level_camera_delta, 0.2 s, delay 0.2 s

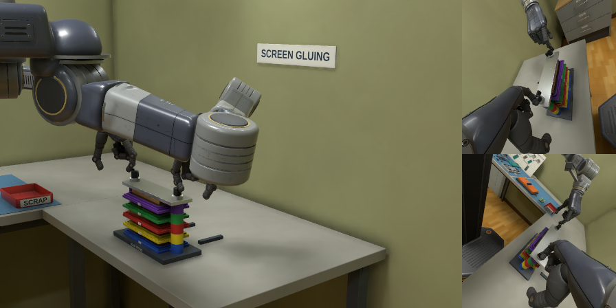R -76 331 1183, 0 100 0, -75 0 66, 41, tips 15 8 119, 14 84 119, 6 44 74, -10 40 66, -22 40 59. L -284 331 1394, 0 100 0, -97 0 23, 41, tips 15 -7 119, 17 -84 119, 6 -44 74, -10 -40 66, -22 -39 59. Base. Camera 500, 0 20 98, 100 -2 0

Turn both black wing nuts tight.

R476501514500494500499t500500500i503500501m500500500r500500500l500500500 L527501503500495500501t500500500i497499500m499500500r500501500l500500500 B500500500
